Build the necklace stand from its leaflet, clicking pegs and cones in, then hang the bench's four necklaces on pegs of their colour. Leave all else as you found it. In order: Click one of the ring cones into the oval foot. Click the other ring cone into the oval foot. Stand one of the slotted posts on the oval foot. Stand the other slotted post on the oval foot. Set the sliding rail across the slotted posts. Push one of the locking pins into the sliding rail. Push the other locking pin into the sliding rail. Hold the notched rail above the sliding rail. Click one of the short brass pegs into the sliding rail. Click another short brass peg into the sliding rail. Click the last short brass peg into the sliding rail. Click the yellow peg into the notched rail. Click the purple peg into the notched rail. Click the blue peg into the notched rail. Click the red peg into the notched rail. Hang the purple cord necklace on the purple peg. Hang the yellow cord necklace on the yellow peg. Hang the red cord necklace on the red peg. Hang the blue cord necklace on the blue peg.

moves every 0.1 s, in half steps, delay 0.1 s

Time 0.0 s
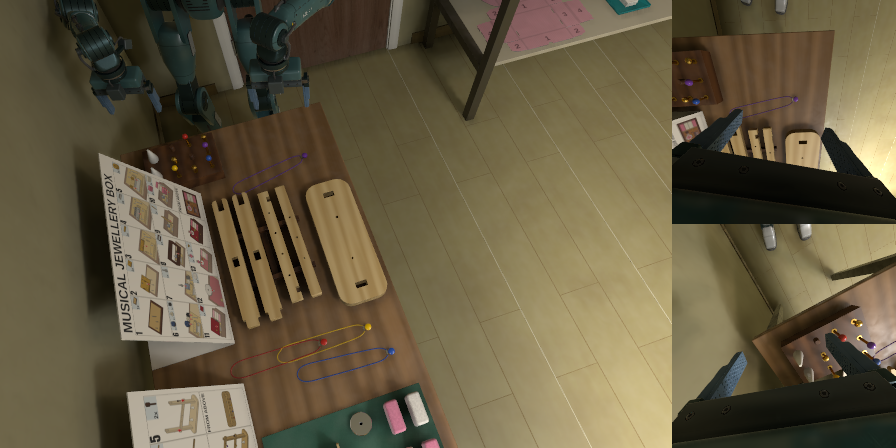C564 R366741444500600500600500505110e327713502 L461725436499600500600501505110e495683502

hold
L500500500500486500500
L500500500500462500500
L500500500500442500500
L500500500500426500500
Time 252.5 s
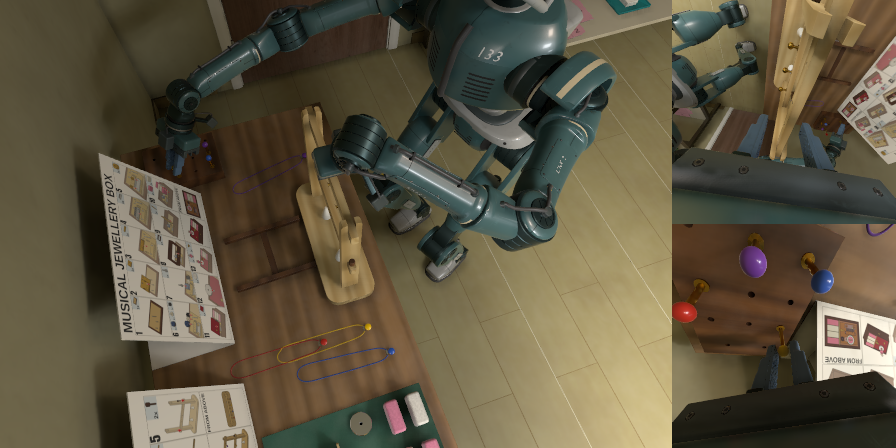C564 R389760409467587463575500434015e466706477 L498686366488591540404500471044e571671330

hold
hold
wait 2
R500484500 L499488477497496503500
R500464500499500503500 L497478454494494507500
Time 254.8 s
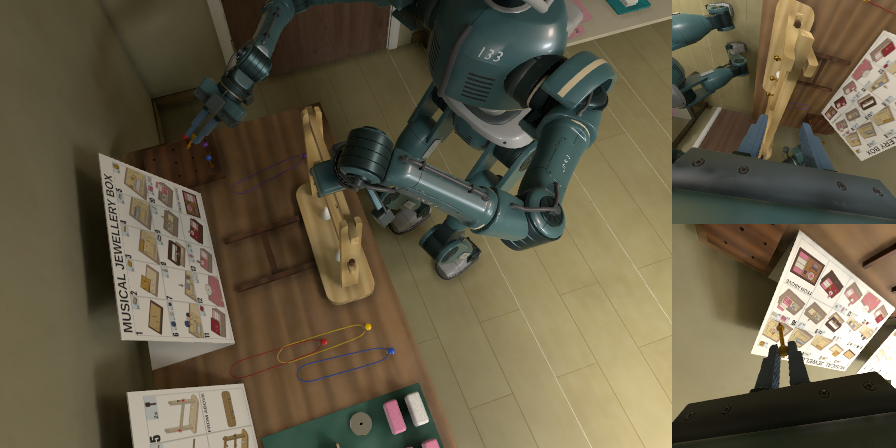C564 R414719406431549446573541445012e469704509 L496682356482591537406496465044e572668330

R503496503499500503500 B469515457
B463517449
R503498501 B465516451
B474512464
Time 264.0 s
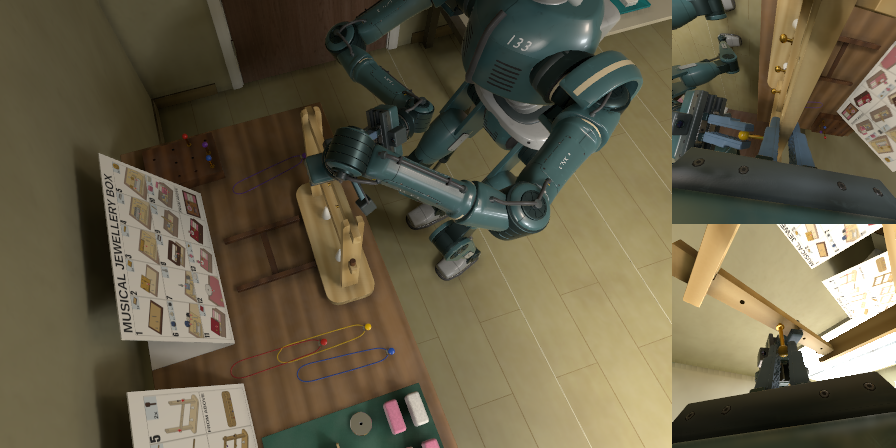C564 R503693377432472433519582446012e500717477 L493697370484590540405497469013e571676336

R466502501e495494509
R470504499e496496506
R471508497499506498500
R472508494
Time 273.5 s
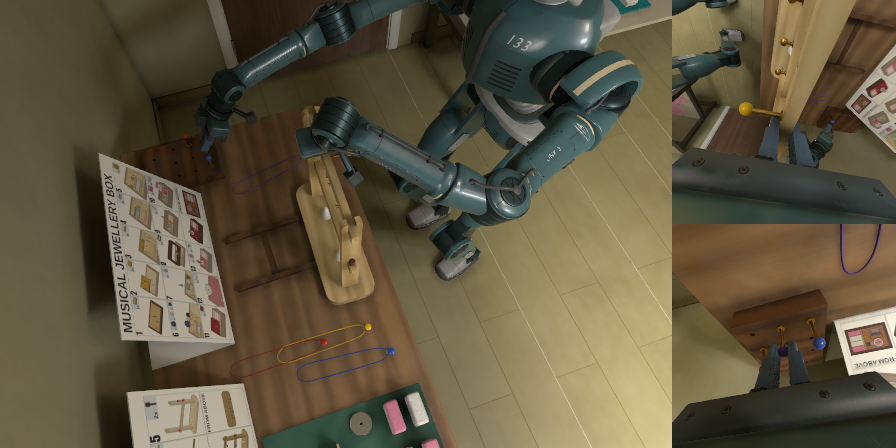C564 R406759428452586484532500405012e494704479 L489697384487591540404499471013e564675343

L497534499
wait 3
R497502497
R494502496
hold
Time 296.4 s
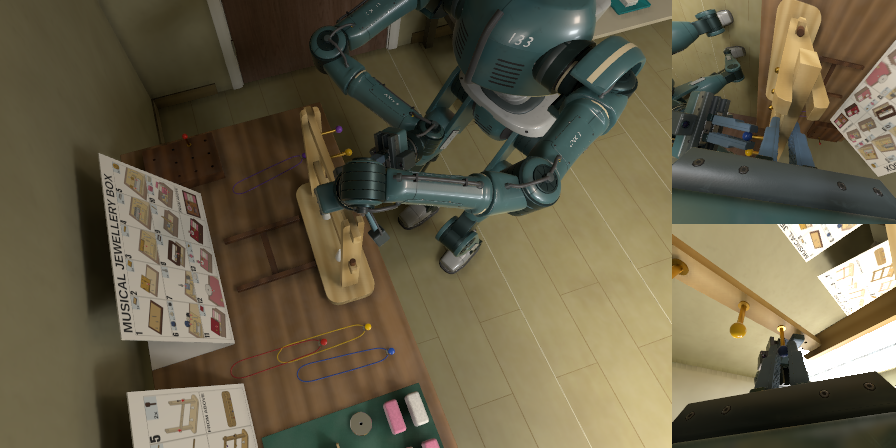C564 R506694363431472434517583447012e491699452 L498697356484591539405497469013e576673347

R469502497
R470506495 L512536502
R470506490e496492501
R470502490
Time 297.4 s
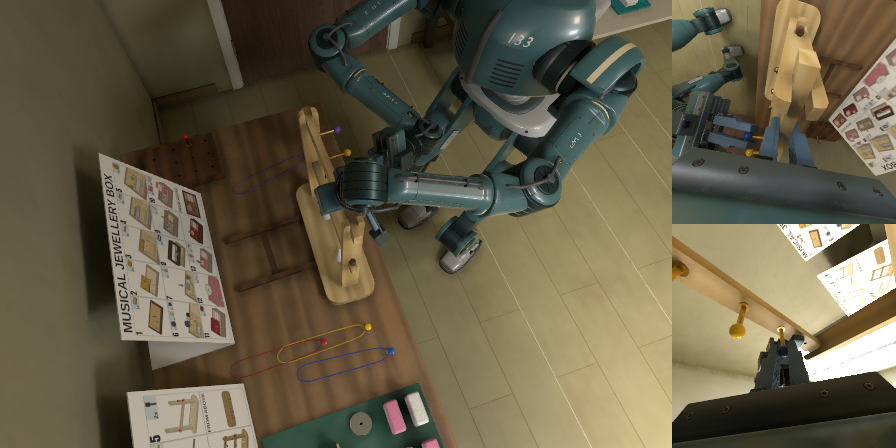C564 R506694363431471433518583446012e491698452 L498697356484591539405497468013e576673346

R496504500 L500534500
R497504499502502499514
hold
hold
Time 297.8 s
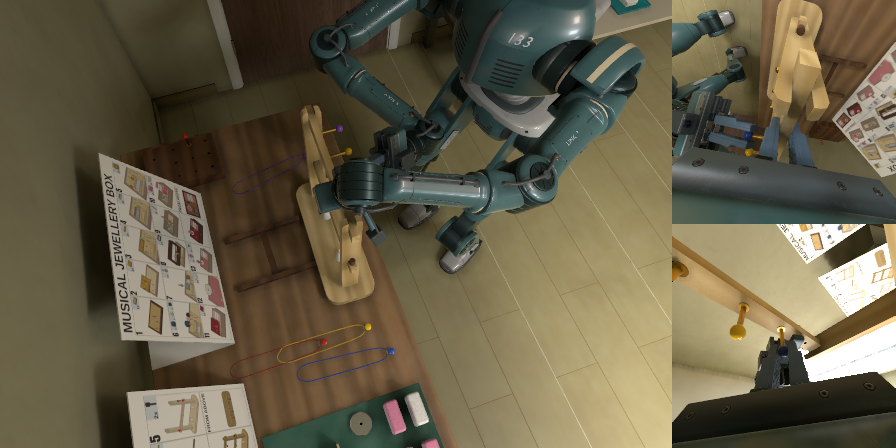C564 R506694364429472435517583447019e491698452 L498697356486591540404498471013e574673348

hold
hold
hold
R523500508
R542494520501498497500
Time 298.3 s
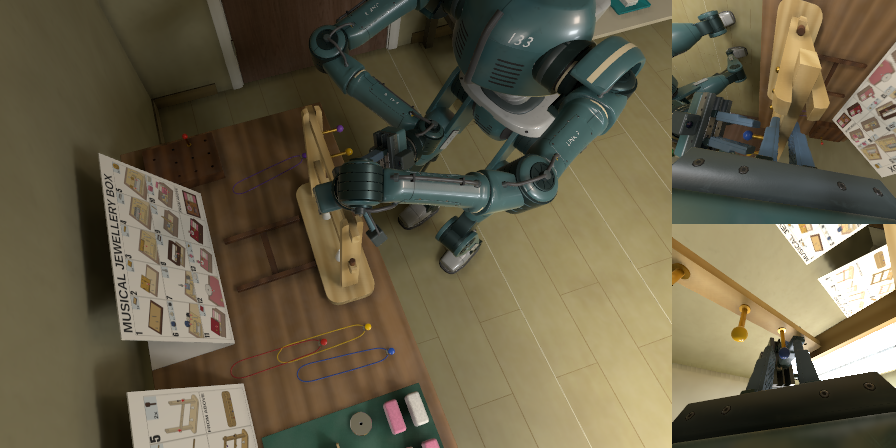C564 R506694364429472435516583447026e491699451 L498697356486591540404499471013e574673348

R528472532509484484500e481482523
R498448544514472471500e452460564
R470430550510474470500e444454587
R455426550506482476500e454460589
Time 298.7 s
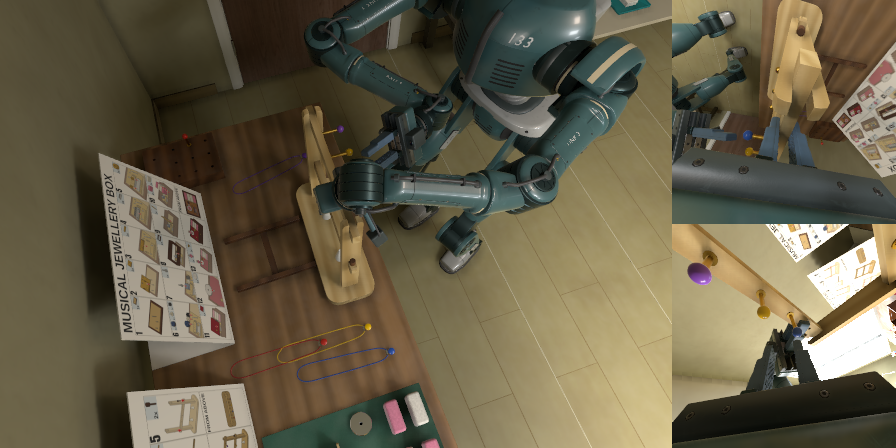C564 R511688371434484426531583454026e487695457 L498697356486591540404499471013e575673348

R438438550505494481500e462462588
R422456552505502481500e470470592 Le505512496
R409478553506508483500e479480592
R402498556508512482500e486490594
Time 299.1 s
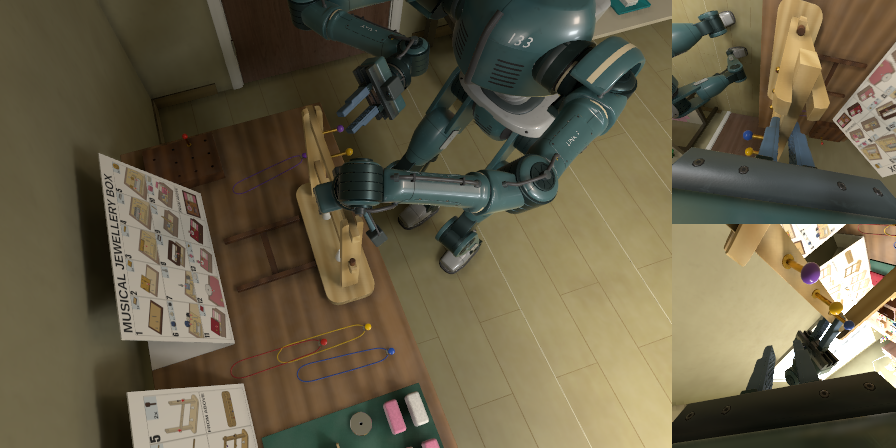C564 R496673385437499422549578460026e477686483 L498697356487591540404499471013e575672348

R402516556510516481500e493494587
R402526556511520478500
R404538555511520478500
R405546555511520478500
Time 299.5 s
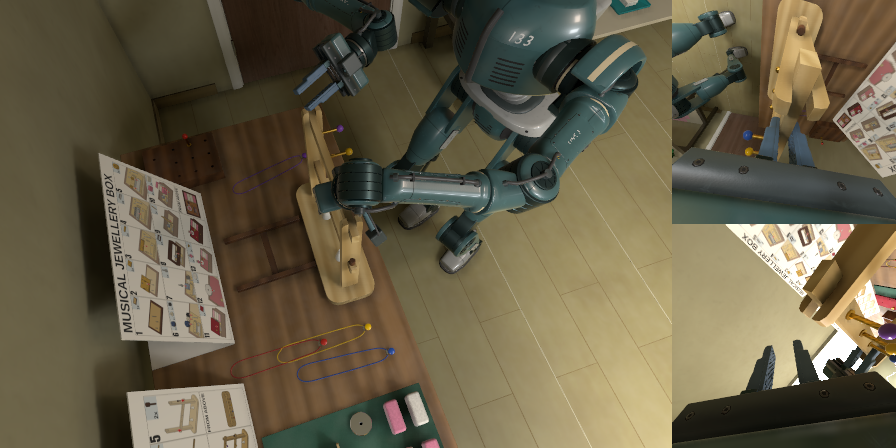C564 R478676396430512430554574459026e476685497 L498697356487591540404499471013e575672347

R408552556509522475500
R414556554509522473500
R416562553508522471500
R417566552506522472500e509500546
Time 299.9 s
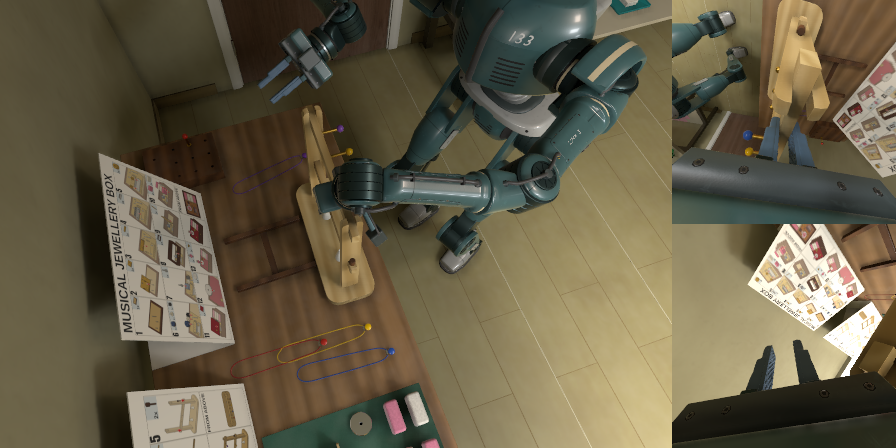C564 R458686409424530442560566455026e477687510 L498697356487591540404499471013e575672347

R419570551505520470500
R422570548505522470500
R423576545503524469500
R426578542498524467500
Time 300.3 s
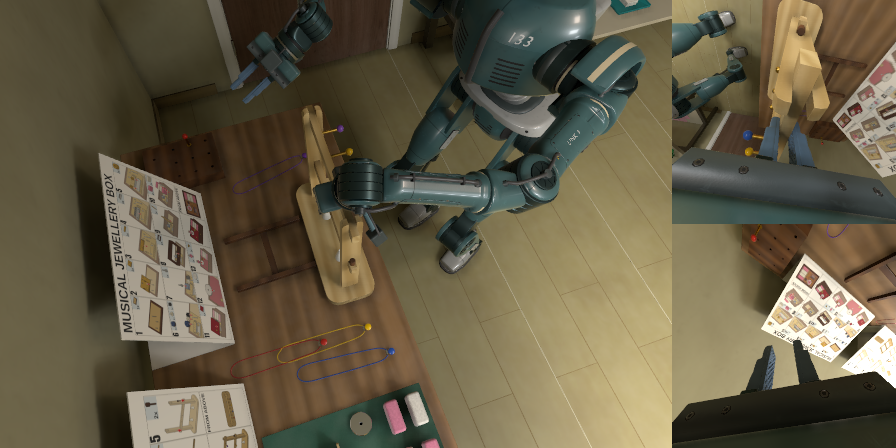C564 R439703421425552458566552446026e480689519 L498697356487591540404499471013e575672347

R427580539495526465500
R428582535495526465500
R426582529495528465500
R427582527493530466500
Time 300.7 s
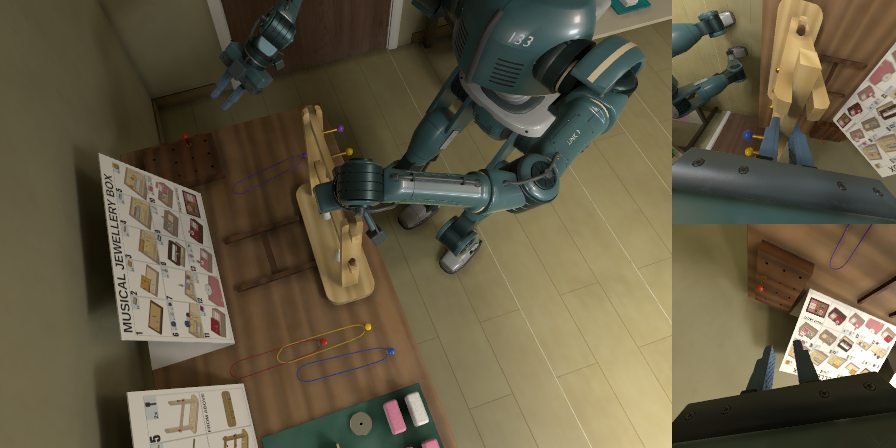C564 R425718429433567469566535434026e480691519 L498697356487591540404499471013e575672347

R426582519488534470500
R422580516487538473500e492518452
R423578511485538474500e489514440
R428572507486536475500
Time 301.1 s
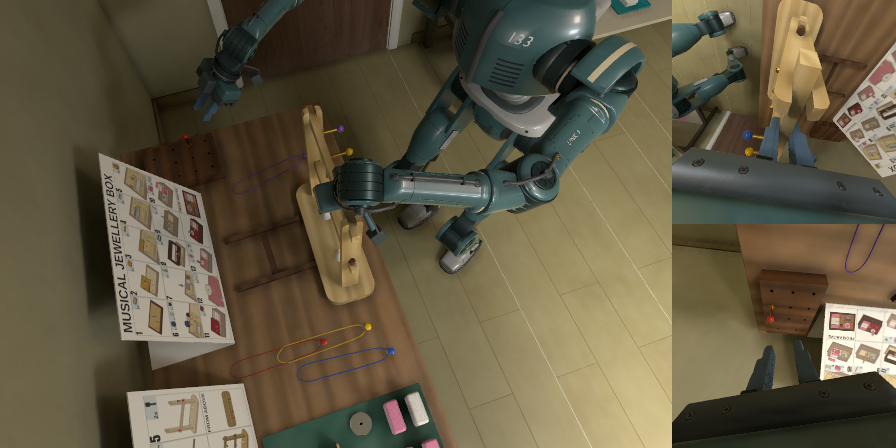C564 R409736435443580479553515416026e479696511 L498697356487591540404499471013e575672347

R441560504490530480500
R457544500492522486500
R476522499495512493500
hold
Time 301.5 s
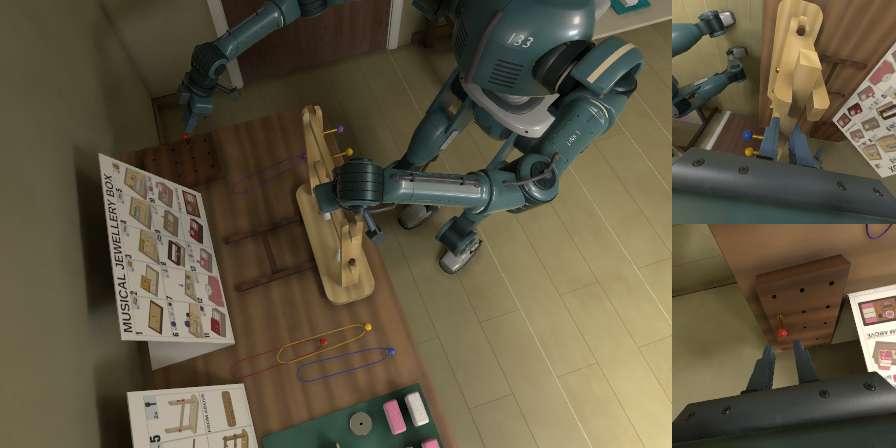C564 R396749436453587483532500405026e478699495 L498697356487591540404499471013e575672348

R497502497
hold
hold
R494520496502502499500
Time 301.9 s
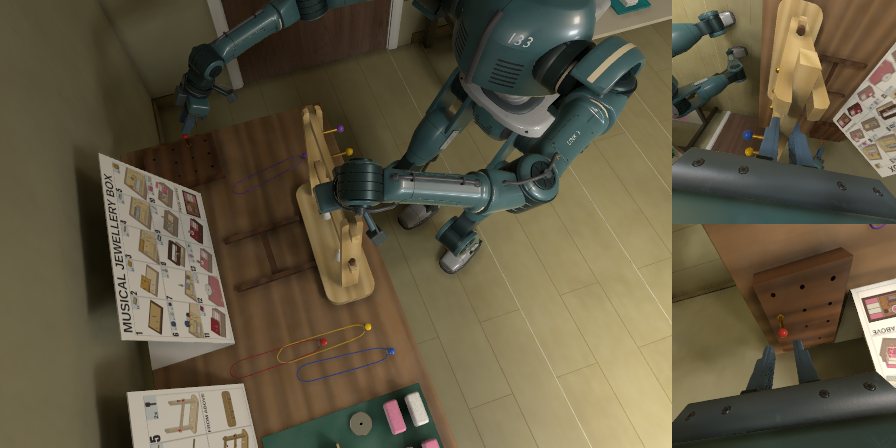C564 R395749436452586484532500405026e478699495 L498697356487591540404499471013e575672348

R490536496
R489542494
R486536493
R484532493
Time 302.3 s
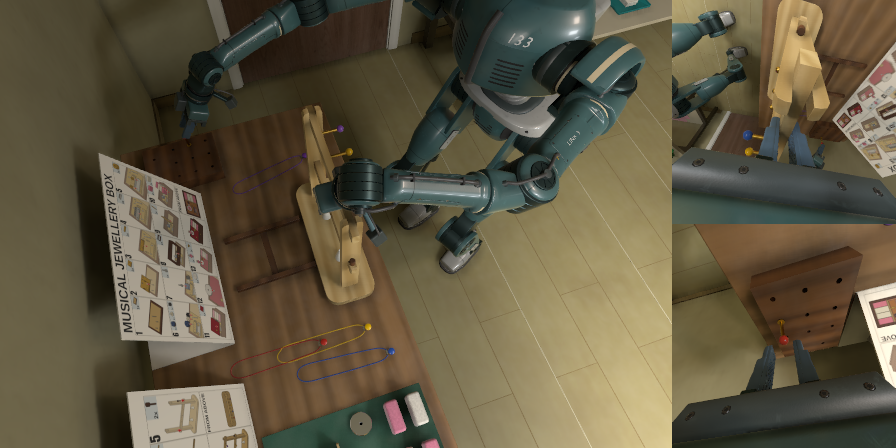C564 R394755436453587485531500405026e478700491 L498697356487591540404499471013e575672348

R484528493
R490518496
hold
hold
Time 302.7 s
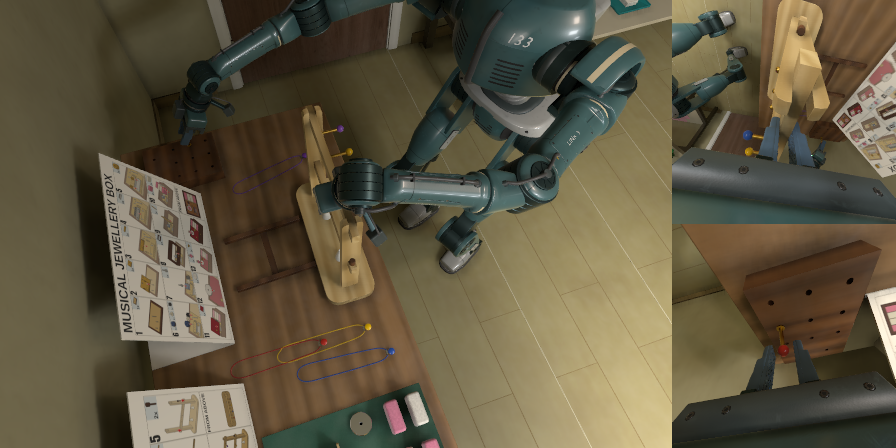C564 R391760435453587485531500405026e479702485 L498697356487591540404499471013e575672348

R497504499502500499474
hold
R499504498500500500500
hold
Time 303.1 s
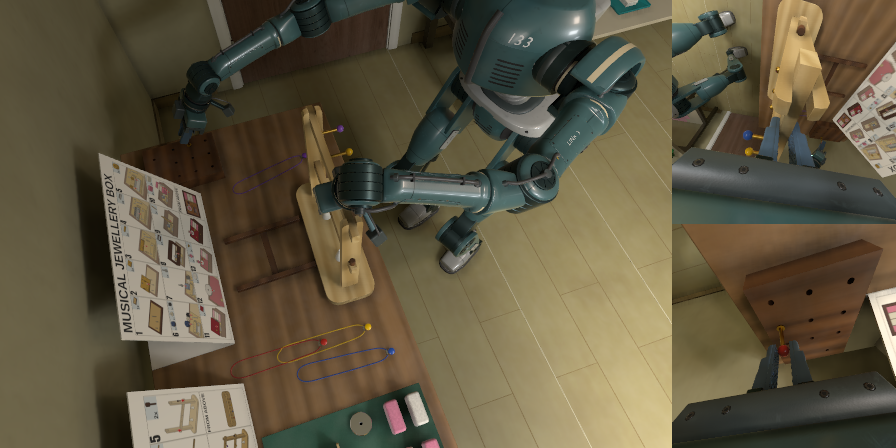C564 R391760435453587485531501405014e479701484 L498697356487591540404499471013e575672348

hold
hold
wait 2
R497484499
R499464498500498500500
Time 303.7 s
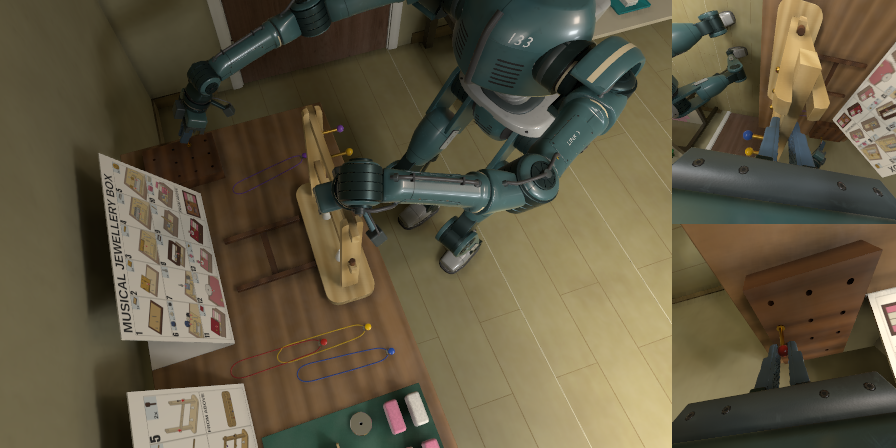C564 R391760435453587485531500405012e479702485 L498697356487591540404499471013e575672348

R510444494500492506500
R527432492501486513500
R541424490501478519500
R553418488501472523500e502478592
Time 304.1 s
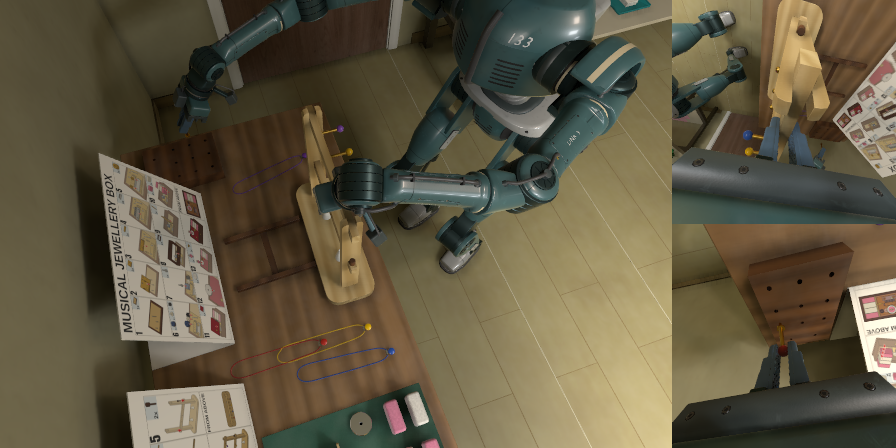C564 R397743434446582480541504409012e478698500 L498697356487591540404499471013e575672348

R559416487500470526500
R561416485499468524500
R560416483500468526500
R560416478500470526500
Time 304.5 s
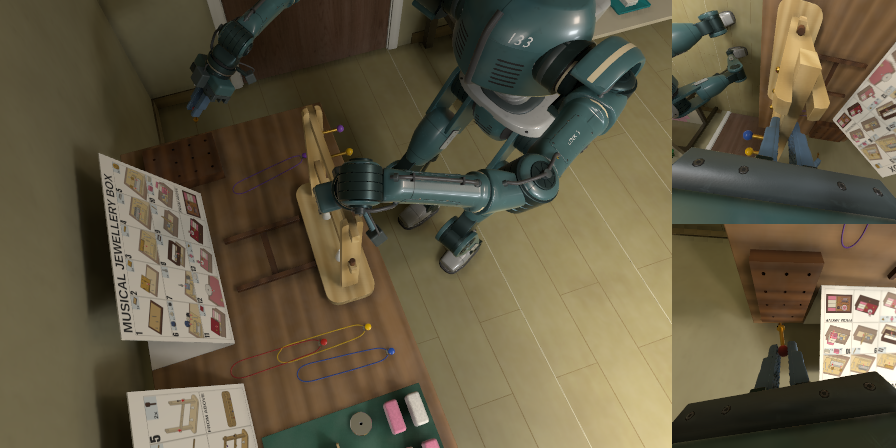C564 R409727432439572468557512418012e479695513 L498697356487591540404499471013e575672348

R561418476500472526500
R562420473500476528500
R564424471500480528500
R564426466498482529500e503482512
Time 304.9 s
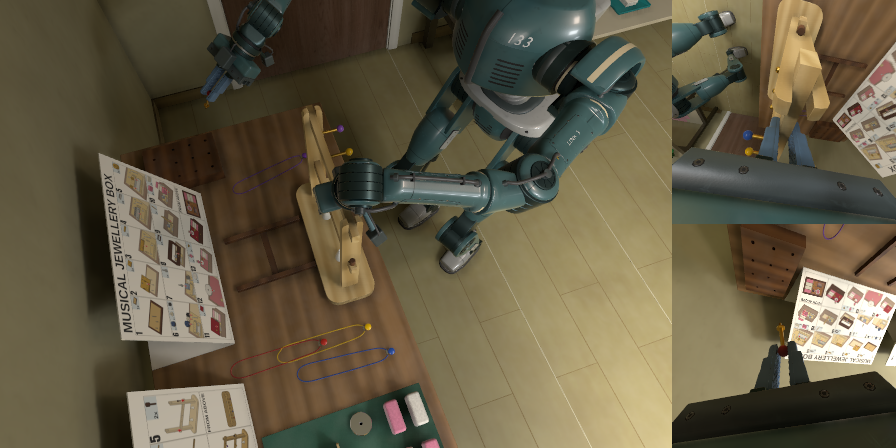C564 R423708427432558455568525431012e481691522 L498697356487591540404499471013e575672348

R566428461498482529500
R569432458498482529500
R571438452498482527500
R574442449497482525500
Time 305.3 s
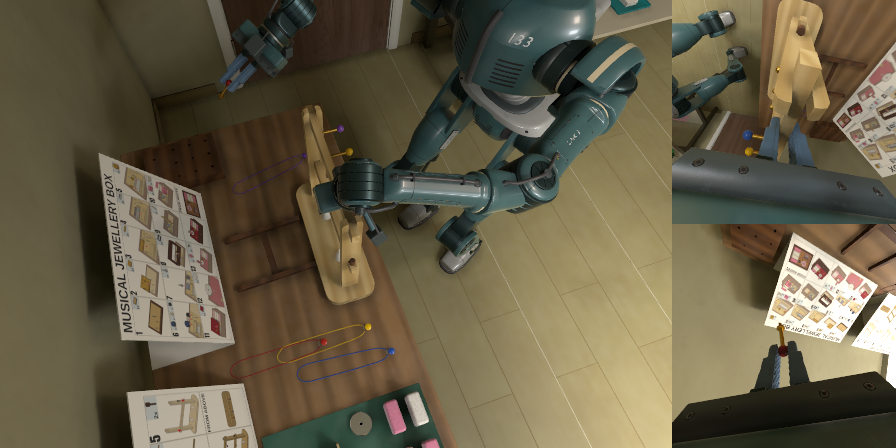C564 R441690418428540443570540440012e481688522 L498697356487591540404499471013e575672348

R577448444494482524500
R578454441494482522500
R579460439494482522500e486498454
R581466438494482522500e488494447
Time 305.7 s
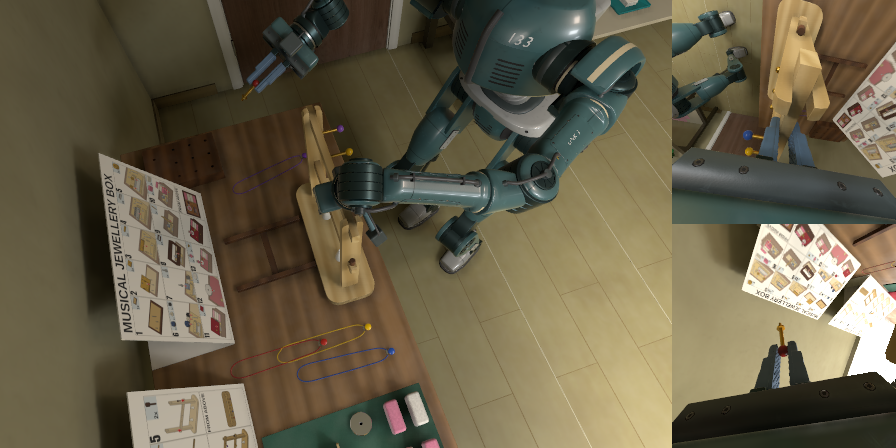C564 R459679406431524432569550448012e478688513 L498697356487591540404499471013e575672348

R583474437492484518500
R585480436491484514500
R588488435492482512500
R587492438492484512500
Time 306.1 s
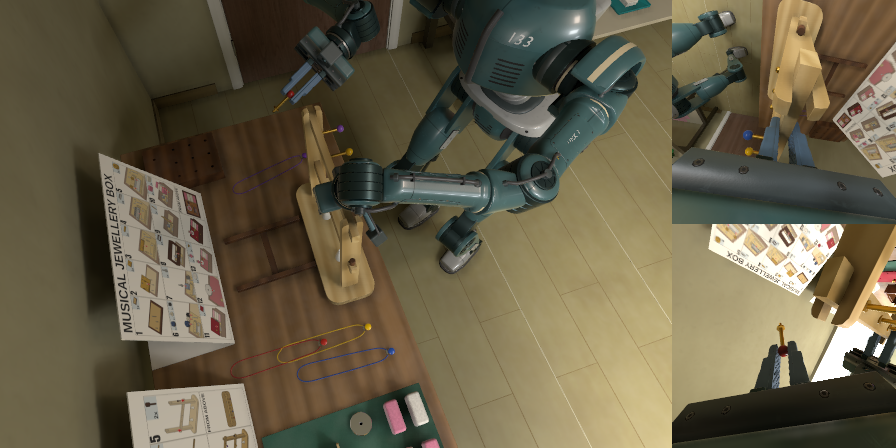C564 R476674395437513424569555452012e476688502 L498697356487591540404499471013e575672347

R588498439492486512500e503508419
R588504439491486510500e508508417
R589510441492488507500e515514412
R589516441492488507500e520520415
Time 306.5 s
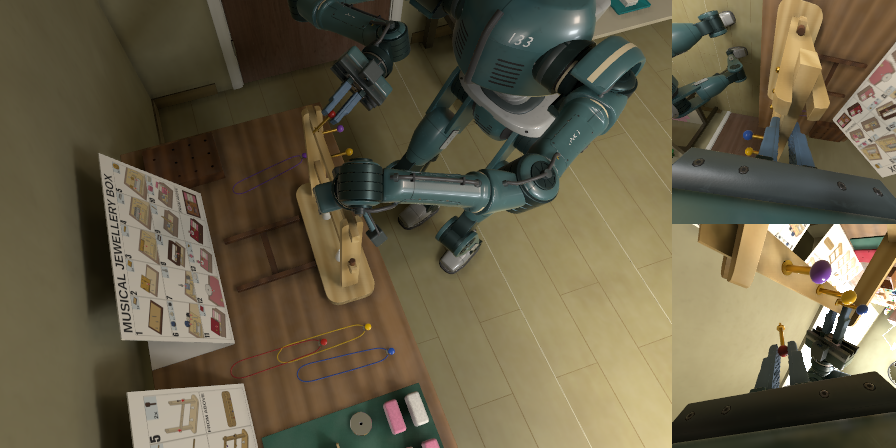C564 R496674382445502417569557456012e477691485 L498697356487591540404499471013e575672348

R587522442490492508500e529524411
R584530445488498509500e537528408
R575538445487504511500e547532408
R565544442486510514500e557536411
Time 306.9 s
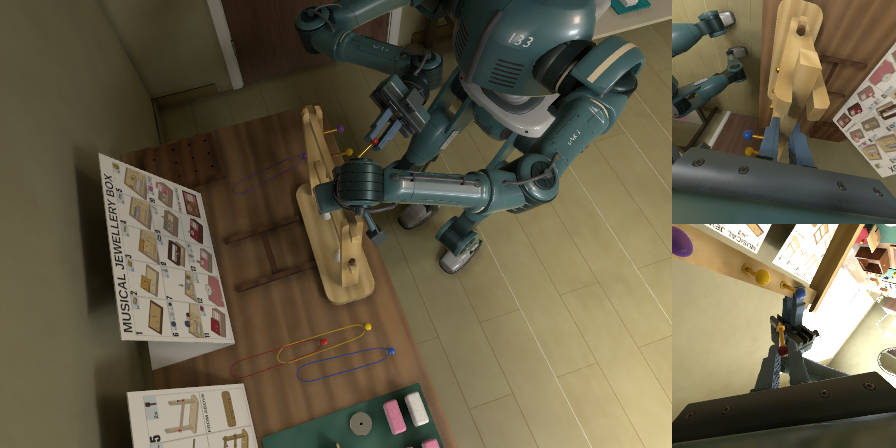C564 R518680369448490415566559452012e486698460 L498697356487591540404499471013e575672348

R545550439483522517500e565534414
R522554442481534523500e576534416
R496552446479544528500e578530426
R473544455479546528500e573536445
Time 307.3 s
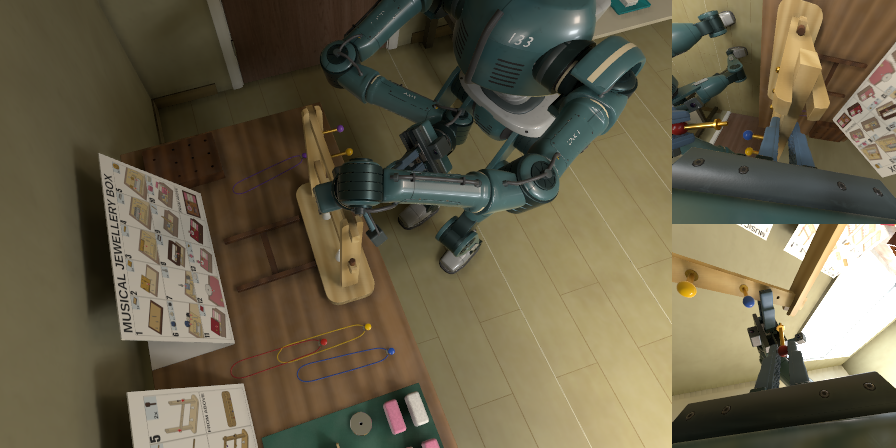C564 R524689358435472429546559434012e498703445 L498697356487591540404499471013e575672348

R461526466488530518500e544534476
R457514478496512506500e511520500
R468506489
hold
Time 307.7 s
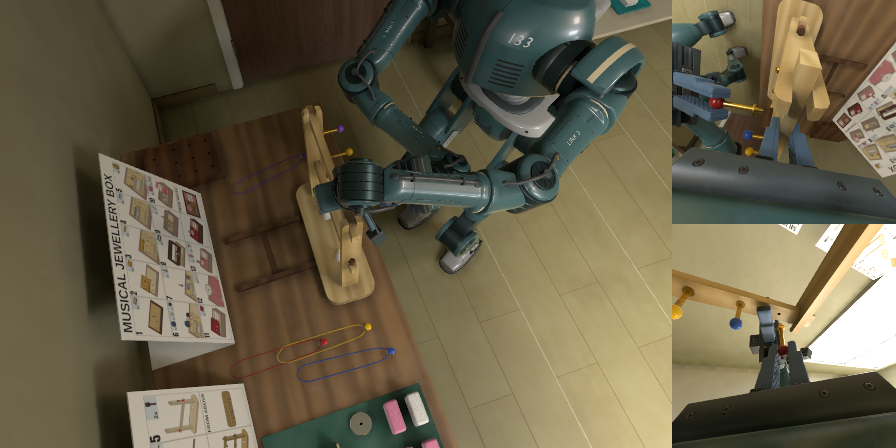C564 R517694352427458446526557422012e508709438 L498697356487591540404499471013e575672348

hold
hold
R486502493503500501500
R478502489504500505500
R477502490
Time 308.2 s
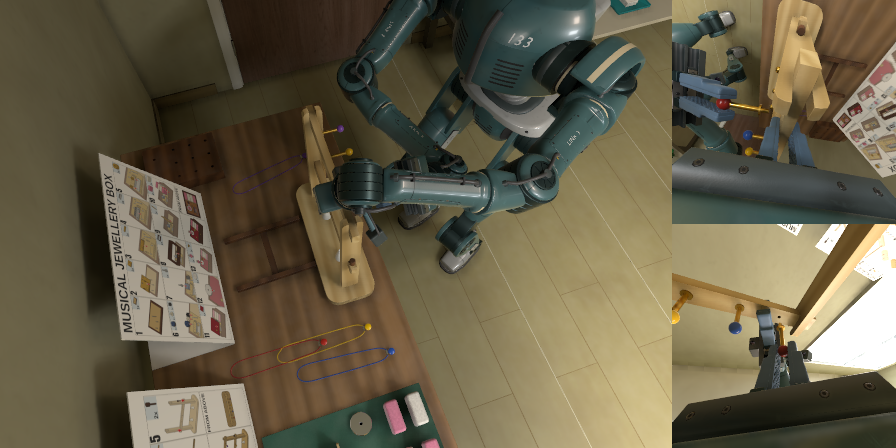C564 R515694351428458445525558423012e506709439 L498697356487591540404499471013e575672348

R482502492
R482502492
R484502491
R484502493
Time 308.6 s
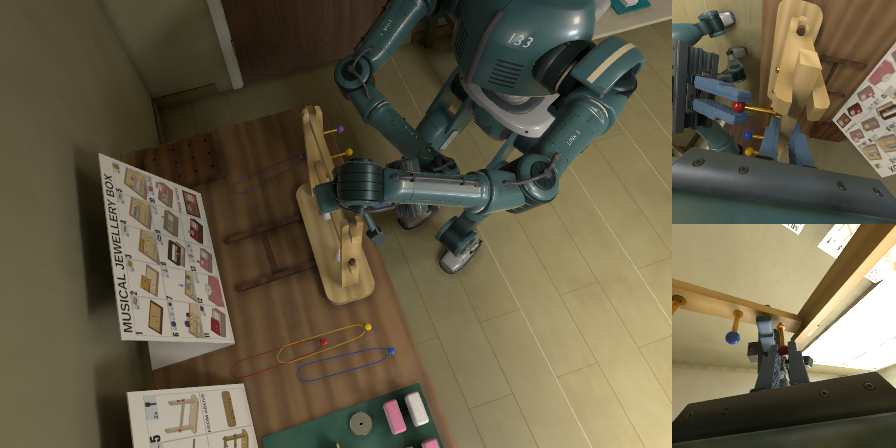C564 R513694350428458444525559423012e506709440 L498697356486591540404499471013e575672348

hold
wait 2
L502534499
R486504497 L504534500
R483504494 L507534502
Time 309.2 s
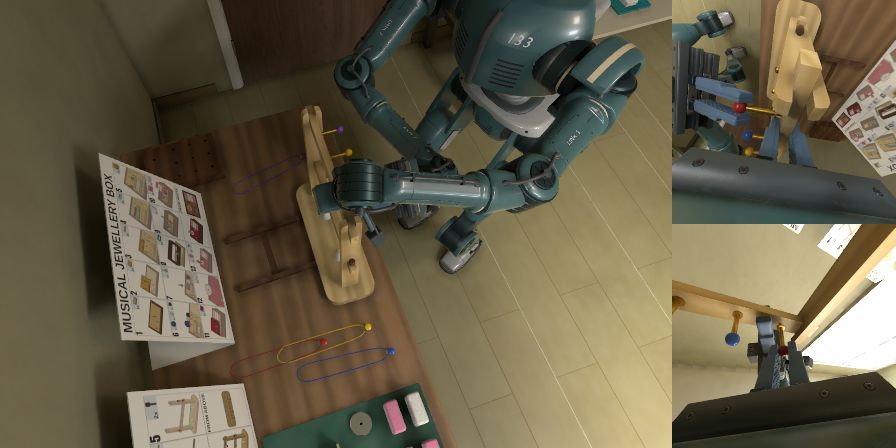C564 R512694350429457444525559423012e505709440 L498697356486591540404498471013e575672347

R475502491
R468500491 L509534501
R462500496 L510534503
R459502499
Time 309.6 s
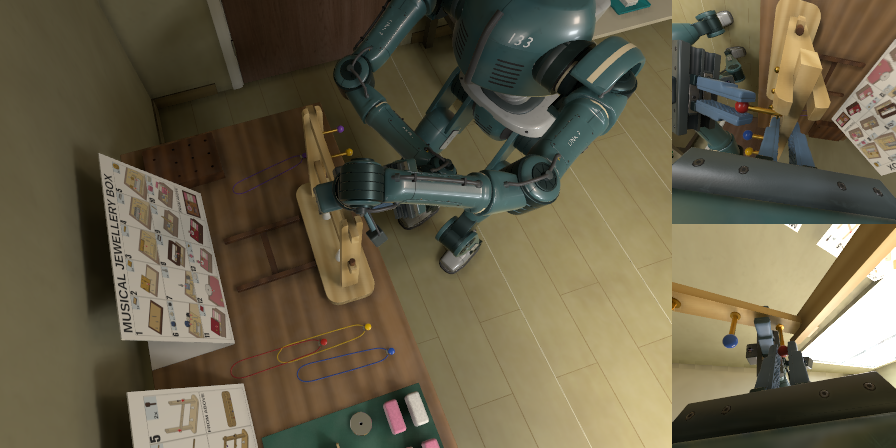C564 R512693349430457443526559423012e505709440 L498697356485591540404497471013e575672347

R463504500
R464506497
R465506494
R465504492
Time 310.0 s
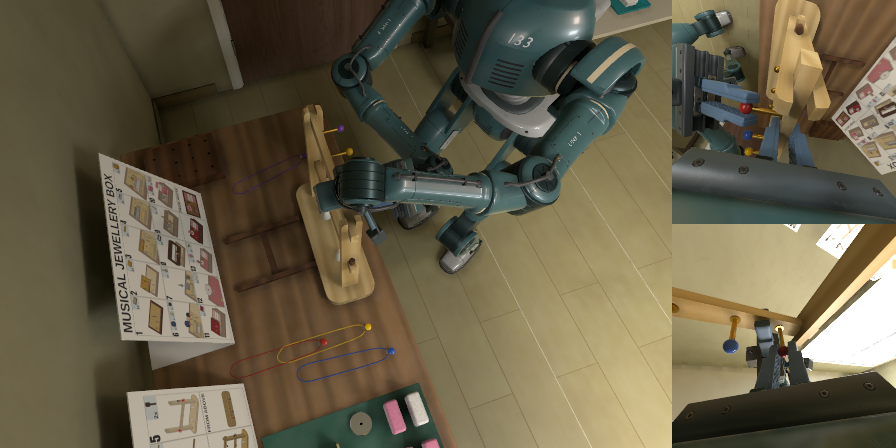C564 R511694350430457443526559424012e504709441 L498697356485591540404496471013e575673347

R465502494 L513534499
hold
hold
R477502496 L506534498
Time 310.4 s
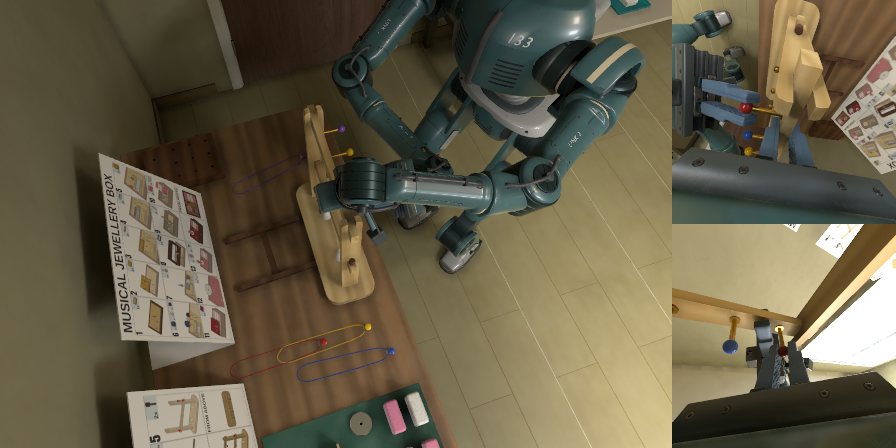C564 R511694349430457443527559424012e504709441 L498697356485591540404496472013e576673347

R490504497 L501534497
R495504498 L500534496
R497504497500504500514e504494494
hold
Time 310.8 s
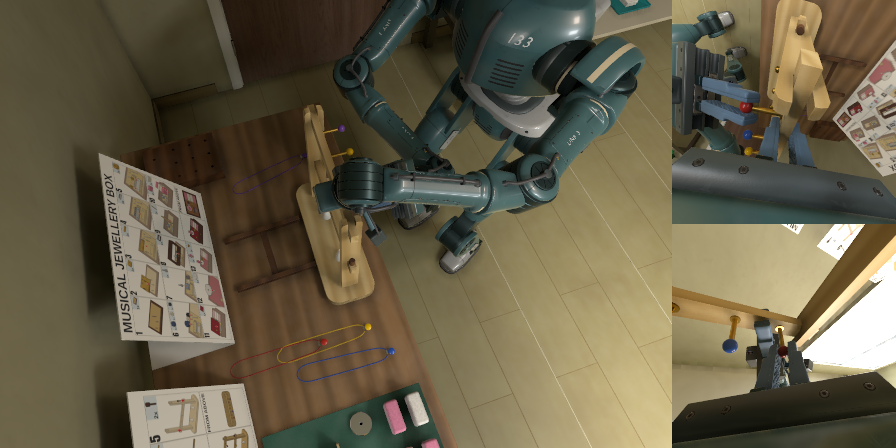C564 R511694350429458444525559423012e505709441 L498697356486591540404498472013e575672348

hold
R499504498
hold
hold
hold
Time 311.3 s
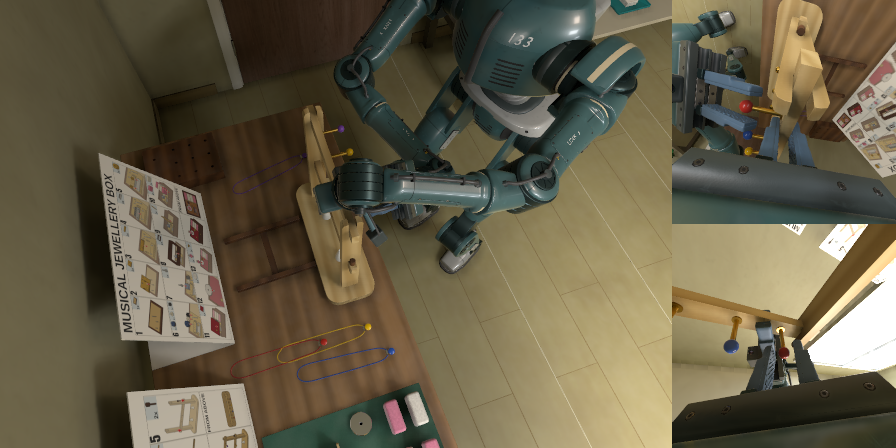C564 R511694350428457445524559423026e505708440 L498697356487591540404499471013e575672347

L499518498
L499504498500500496522
L497500499
hold
hold
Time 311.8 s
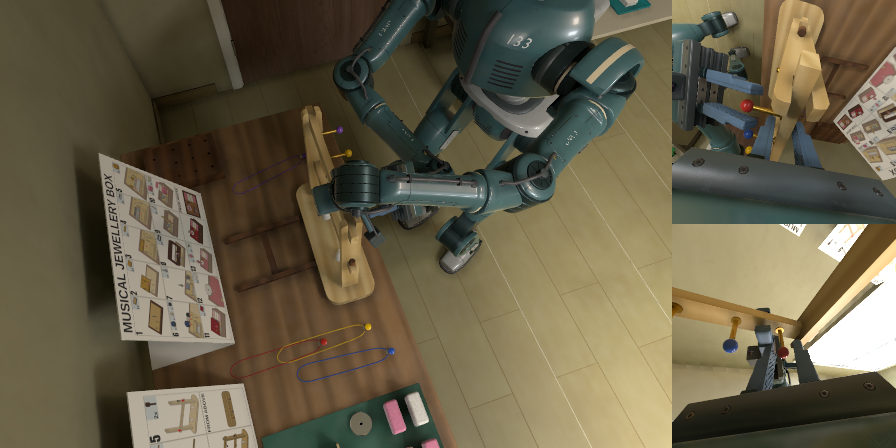C564 R510694349428458445524559423026e505708440 L498697356488591541404501471029e574672348

L502500499
hold
hold
hold
L503478490
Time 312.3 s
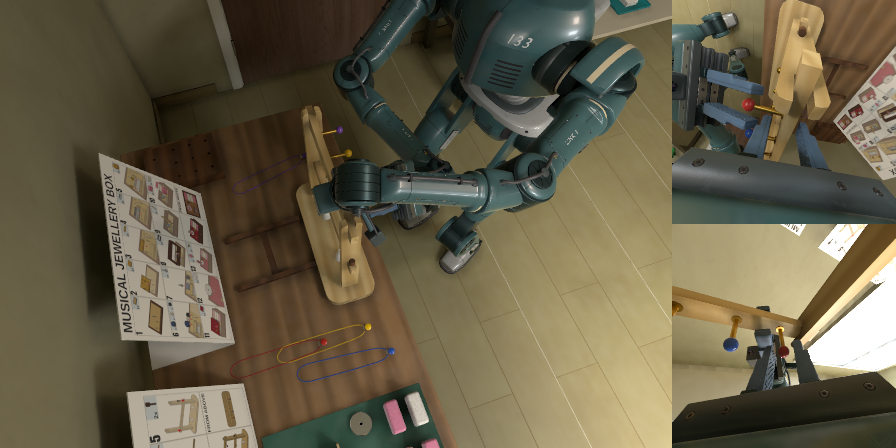C564 R510694349428457445524559423026e505708440 L498697356488591540404500471035e574671348

L510454481
L527444487
L548450501
L569464518e572498448
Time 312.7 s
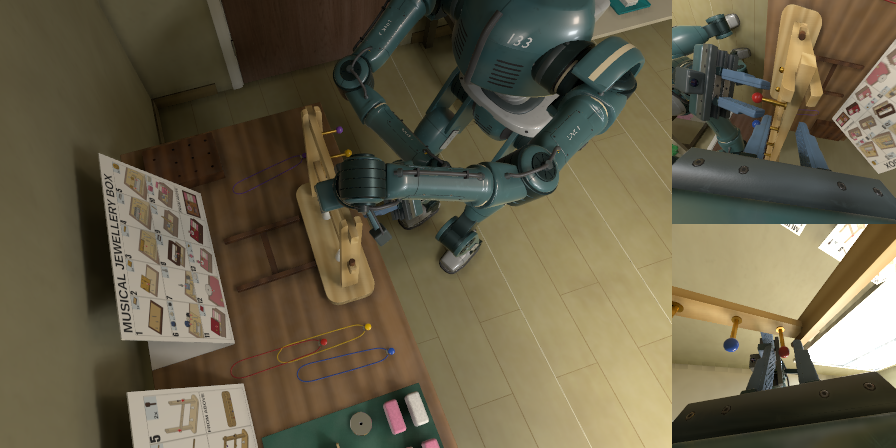C564 R510694349428457445524559423026e505708440 L502688353488591540404500471035e577667346

L585482535e594502439
L598500535500500500500e598514442
L604510523e599526450
L603520504
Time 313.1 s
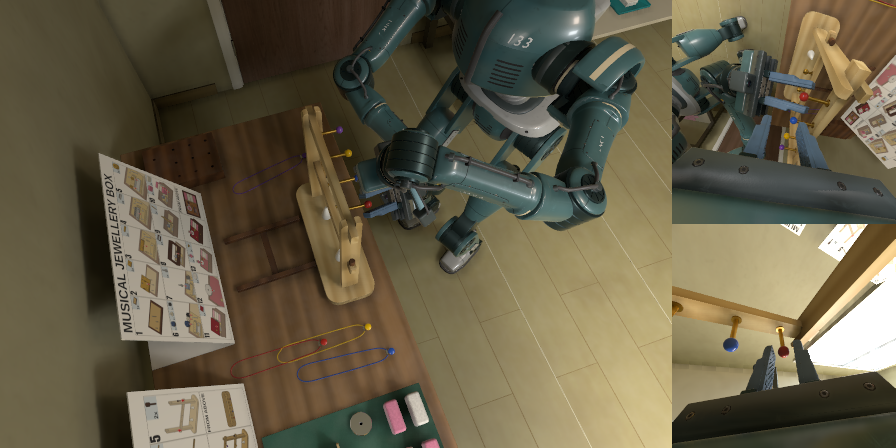C564 R510694349428457445524559423026e505708440 L518684359488591539404499471035e592668337

L603526487
L599532474
R503500501 L597534462
R523498508 L594530454
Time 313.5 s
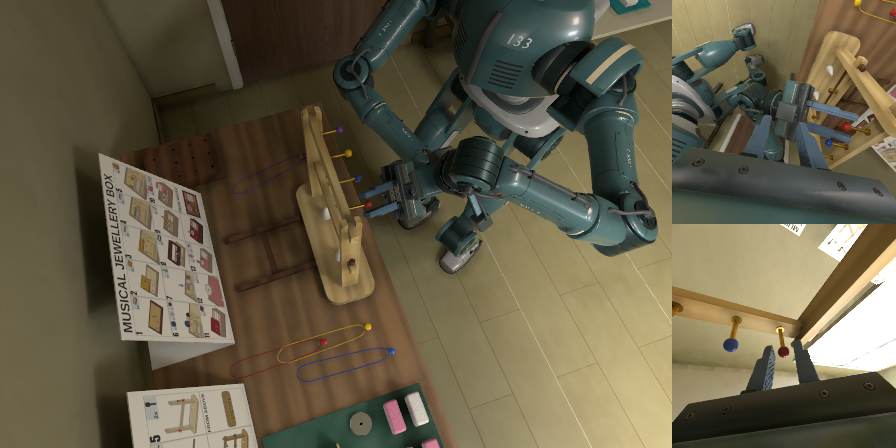C564 R510694349428457445524559423026e505708440 L540689357487591539404499471035e613675329

R545494515504498499488 L592524451e596514498
R542472518521494487500 L595516452e595508506
R524444518542490475500e489488504 L596508455e591506511
R504432522553484470500e461454515 L587512455e581506515
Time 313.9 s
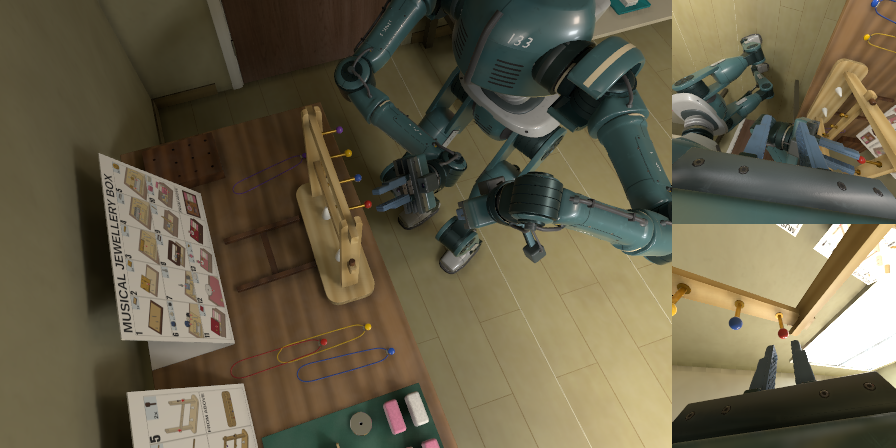C564 R518690352427469439530565430014e504707441 L564695345487591540404500471035e640679329

R489434526557482469500e456436515 L575522451
R471444529557482471500e458444523 L553528455
R459460531555482470500e466456524 L534530465
R456472530546486475500 L513520480
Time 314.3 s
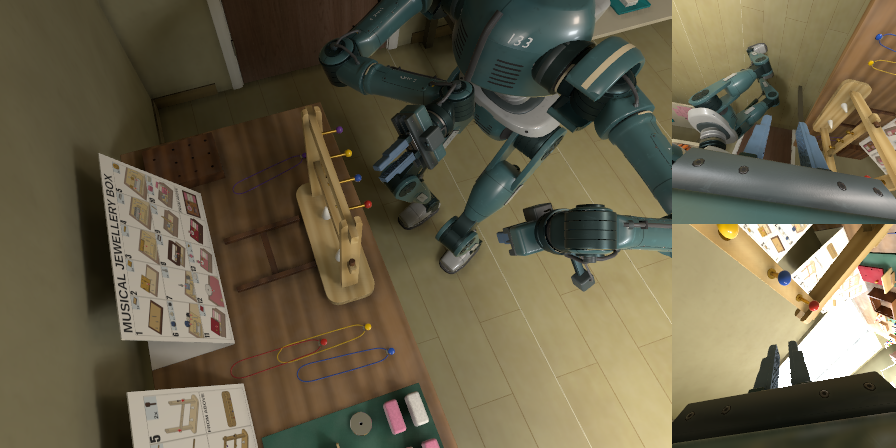C564 R515677357433508426551577462014e497697444 L577699337488591540404500471035e650680332

R463484525536490482500
R477494513521494487500
hold
hold
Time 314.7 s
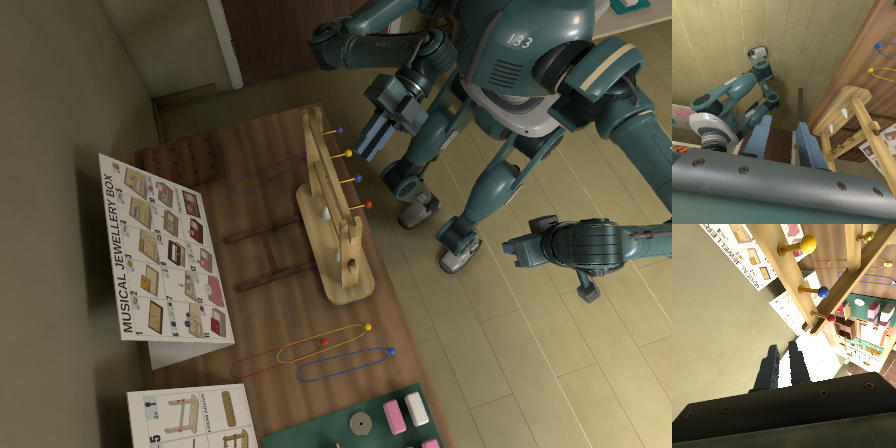C564 R507673363442537427564575488014e493691448 L579701334488591540404500471035e652681333

hold
L500500500
hold
R501500502
hold
R501500502
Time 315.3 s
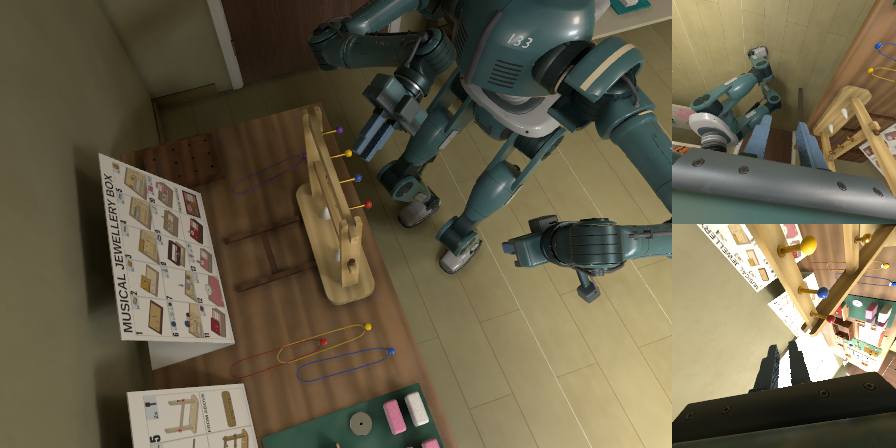C564 R507673363442538428565575488014e493691447 L579701334488591540404500471035e652681333

hold
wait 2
B506496496
B517488490
B528479484
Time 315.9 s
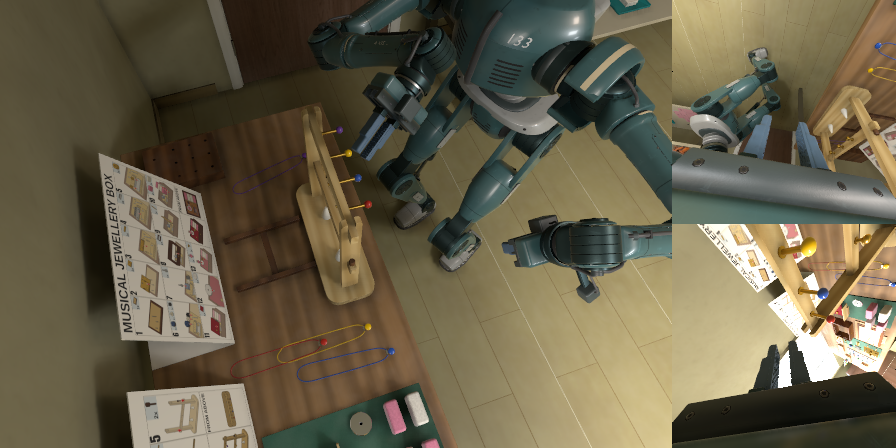C564 R507673363442538428564575487014e492691448 L578701334488591540404500471035e650681332

B535473479
B538471477
B535474479
B528479483
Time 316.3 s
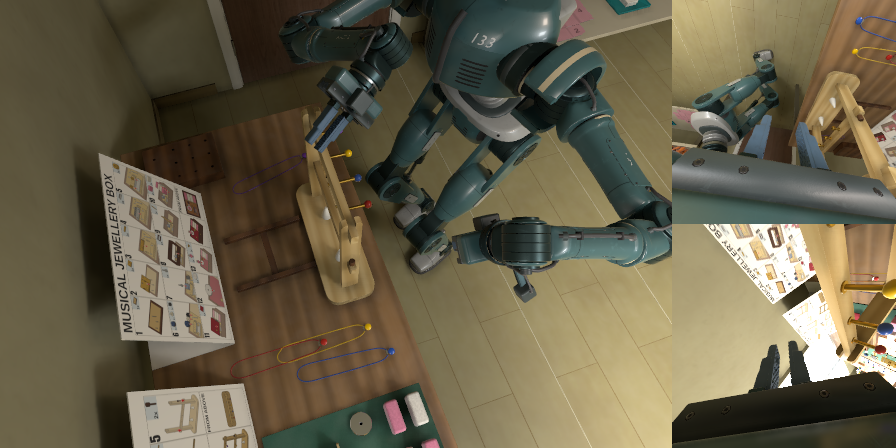C564 R483673368438538431564575484014e474691454 L553701335490591541403500477035e625681329

B517488490
hold
hold
hold
